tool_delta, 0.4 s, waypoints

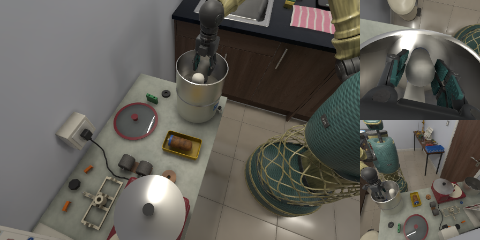R 108 563 637, 0 100 0, 88 0 -47, 58. Camera 805, 0 85 53, 100 0 0

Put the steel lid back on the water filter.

R500500496500500500503
